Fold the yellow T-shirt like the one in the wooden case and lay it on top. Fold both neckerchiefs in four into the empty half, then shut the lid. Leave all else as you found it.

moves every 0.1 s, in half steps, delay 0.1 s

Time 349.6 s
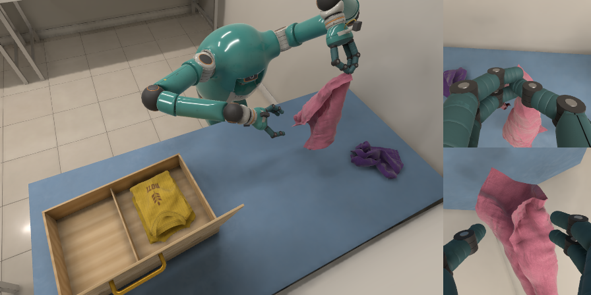C555 R572695421586545524491467594061t500462645i512540646m488540646e450674425 L612634424535562430410502456000t500500641i512498643m488496644e636632514

R533506506t500499500i500500501m500500501
R533508506t500507500i500496500m500496500
R533508506t500503500i500497500m500497500
R530510507i500499499m500499499
R529512508t500508499i500493499m500493499
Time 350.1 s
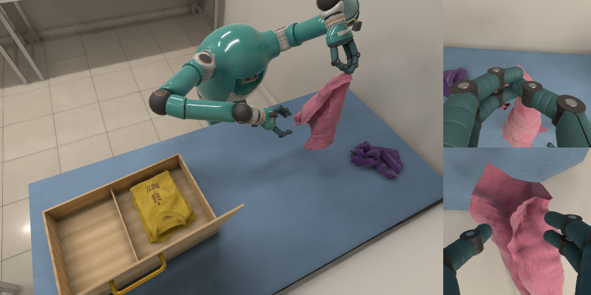C555 R581697423586545524491467594056t500464645i512537647m488537647e458675421 L612634424535562430410502456000t500500641i512498643m488496644e636632514

R527512507t500503500i500497500m500497500
R524510507t500504500i500495500m500495500
R521512505t500501500i500499500m500499500
R517510504t500509498i500494499m500494499
R512506504t500501500i500499500m500499500
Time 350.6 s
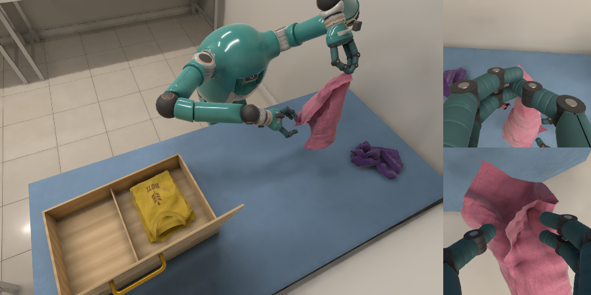C555 R588700425586545524491467594047t500469645i512532646m488532646e463676418 L612634424535562430410502456000t500500641i512498643m488496644e636632514

R510506503t500509498i500492499m500493499
R506504502t500497502i500499501m500499501
Rt500504500i500496500m500496500
Rt500495502i500502501m500501501
Rt500497500
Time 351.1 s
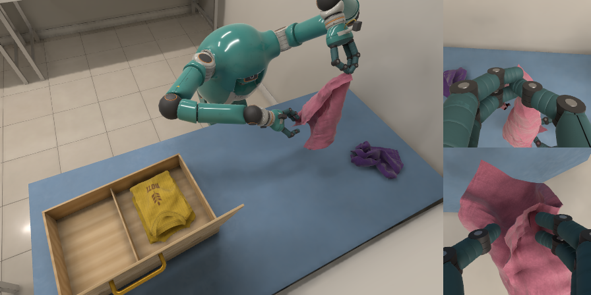C555 R590701425586545524491467594037t500474645i512527646m488527646e465676418 L612634424535562430410502456000t500500641i512498643m488496644e636632514

Rt500499500i500500501m500500501
Rt500501500i500498500m500498500
R502498501t500504500i500495500m500496500
Rt500504499i500496499m500496499
R503498502t500511497i500491498m500491498
Rt500502500i500499500m500498500
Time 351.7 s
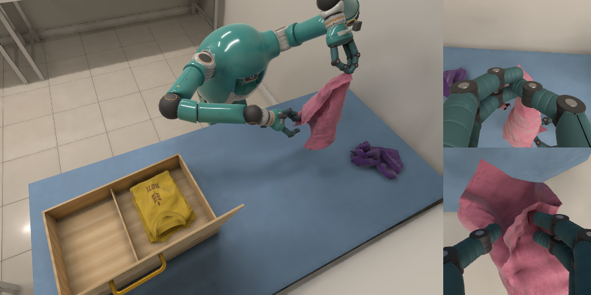C555 R590701425586545523491467594029t500477644i512523646m488523646e465675418 L612634424535562430410502456000t500500641i512498643m488496644e637632514

R502500501t500507499i500493499m500494499e503492500
R502500501t500499502i500499501m500499501
R502498501t500500501
Rt500509497i500493498m500492498
Rt500502500i500498500m500498500
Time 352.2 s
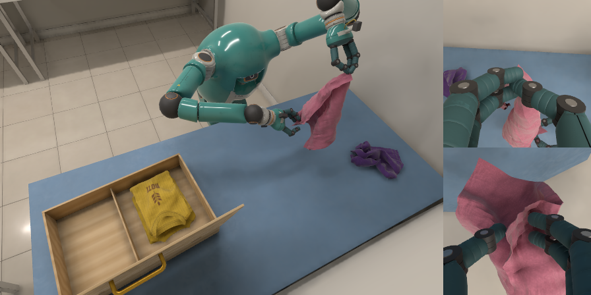C555 R590701426586545524491467594020t500481644i512519646m488519646e465674418 L612634424535562430410502456000t500500641i512498643m488496644e637632514

Rt500502500i500497500m500498500
Rt500508498i500493498m500493498
Rt500501500i500499500m500499500
Rt500507497i500494498m500494498
Rt500497501i500502501m500502501
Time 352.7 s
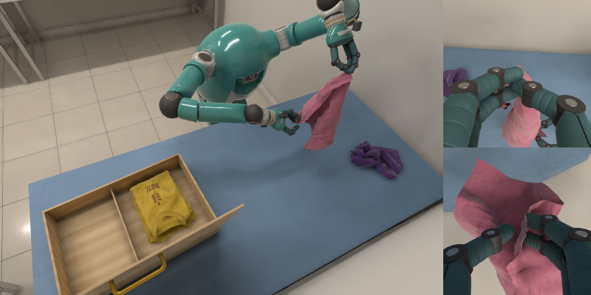C555 R590701426586545524491467594008t500488643i512513645m488513645e465674418 L612634424535562430410502456000t500500641i512498643m488496644e637631514

Rt500505499i500496499m500496499
Rt500510496i500492497m500492497
Rt500513494i500490496m500490496
Rt500515493i500488495m500488495
Rt500510495m500491497
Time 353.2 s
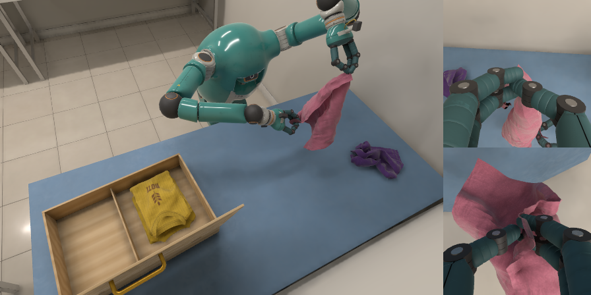C555 R590701426586545524491467594000t500496640i512507643m488507643e465674418 L612634424535562430410502456000t500500641i512498643m488496644e637631514

Rt500515492i500486494m500487495
hold
Rt500517490i500484493m500486493
Rt500518490m500486493
Rt500518489i500483492m500485493
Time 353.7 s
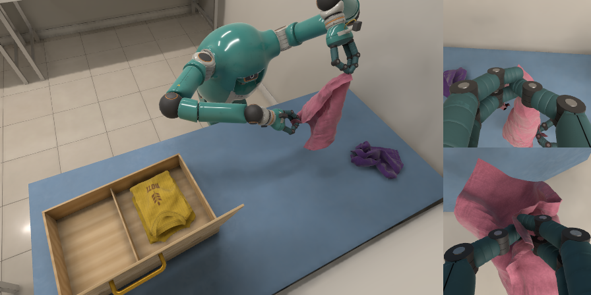C555 R590701426586545524491467594000t500496641i512506644m488505643e465674418 L612634424535562430410502456000t500500641i512498643m488496644e637631514

Rt500518489
Rt500519488m500485492
Ri500483491m500485492
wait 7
R498498499499500502500 L502502501500498503500
R494496498496500502500 L500502503499496504500
R492494497495500504500 L502502504499494504500
R490494497495500504500 L504502505499494504500
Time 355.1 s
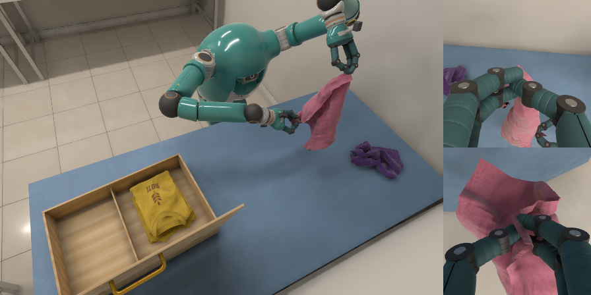C555 R589700425585547523492469595000t500497641i512506644m488505644e465673418 L613634425536563431411499454000t500500641i512498643m488496644e637632514

R488492496495498504500 L505502503500492507500
R486492495494498505500 L505504503499490509500
R486490492491500506500 L504504505499490509500
R483490493491500506500 L506504509499490509500
R482488494491498506500 L506504509499488512500
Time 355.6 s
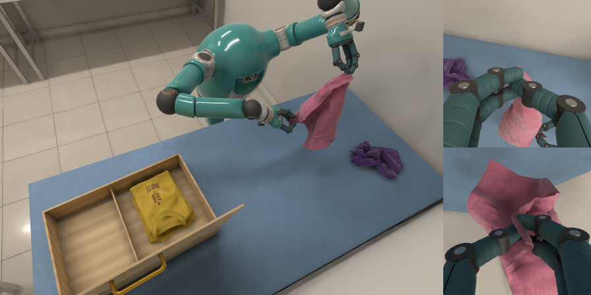C555 R585698424583552520493475597000t500497641i512506644m488505644e462670420 L614635426537565433416492446000t500500641i512498643m488497644e637632514

R480488493490498507500 L507506507498486513500
R479488492489498509500 L507506507498486513500
R479486492489498509500 L509506509498484513500
R479484492487498508500 L510506510498484513500
R477484491487498508500 L510506510500484514500
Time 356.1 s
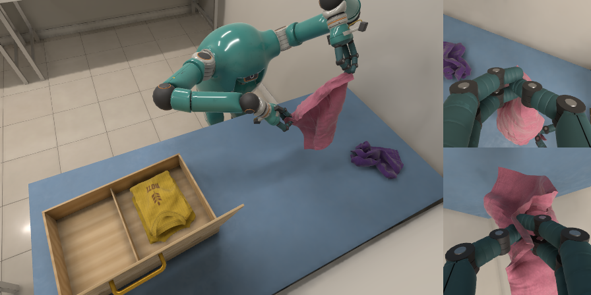C555 R579695422578560515492485599000t500497641i512506644m488505644e460666422 L616637429538568437426481435000t500500641i512498643m488497644e638632515

R476482493487498511500 L507508510498482516500
R477480491487498511500 L505512511498482516500
R479478492486498510500 L505514511498482516500
R479478492485498511500 L506512509497480518500
R479476492485498511500 L506512509497480518500m500516491
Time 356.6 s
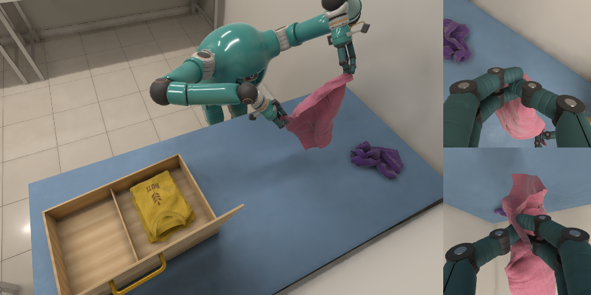C555 R573689420572569508491498600000t500497641i512506644m488505644e458662424 L618640432537572442443469424000t500500640i512498643m488498644e639633515

R477476491485498511500i500483492 L505514511497480518500
R475476490485498511500 L505514511497480518500
R477476491485498511500 L505514511497480518500
R479474492485498511500i500483491 L503516510499480519500
R480472493485498511500m500484492 L501518508499480519500
